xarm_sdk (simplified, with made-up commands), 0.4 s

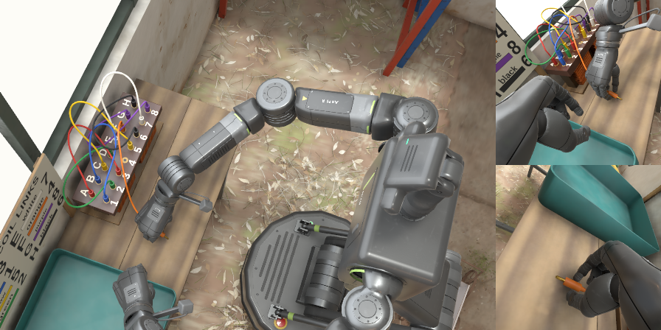R 528 136 17, 2 0 -100, 23 97 0, 7, tips 15 30 124, 15 62 125, 6 44 74, -10 40 66, -21 39 60. L 494 283 157, -4 -25 -97, -71 69 -15, 8, tips 15 -30 124, 15 -64 126, 6 -44 74, -10 -41 66, -21 -39 60. Base. Camera 341 439 1509, 1 -35 -94, -94 -32 10
right.set_servo_cartesian([528.4, 136.3, 17.4, -180.0, 0.9, 166.6])
right.set_gripper_position(66)
right.move_thumb(15.1, 30.5, 124.1)
right.move_index(15.3, 62.3, 125.0)
right.move_middle(6.2, 43.6, 74.3)
right.move_ring(-10.1, 40.0, 66.2)
right.move_little(-21.4, 39.3, 59.8)
left.set_servo_cartesian([493.8, 283.2, 157.4, -171.4, -12.0, -135.9])
left.set_gripper_position(74)
left.move_thumb(14.9, -30.4, 124.1)
left.move_index(15.3, -63.8, 125.7)
left.move_middle(6.3, -43.8, 74.5)
left.move_ring(-9.6, -40.6, 66.0)
left.move_little(-20.9, -38.8, 59.9)
base.move(0.0, 0.0, 0.0)

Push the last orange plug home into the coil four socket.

right.set_servo_cartesian([528.2, 136.4, 17.5, -180.0, 0.9, 166.5])
right.set_gripper_position(0)
right.move_thumb(15.2, 37.1, 124.1)
right.move_index(16.5, 56.4, 125.1)
right.move_middle(5.8, 43.5, 74.1)
right.move_ring(-9.7, 40.1, 66.1)
right.move_little(-21.2, 39.3, 60.1)
left.set_servo_cartesian([494.0, 283.5, 157.1, -171.4, -12.0, -135.9])
left.set_gripper_position(79)
left.move_thumb(14.9, -30.5, 124.1)
left.move_index(15.1, -64.2, 125.8)
left.move_middle(6.3, -43.7, 74.4)
left.move_ring(-9.7, -40.7, 65.3)
left.move_little(-20.7, -38.8, 60.0)
base.move(0.1, 0.0, 0.0)
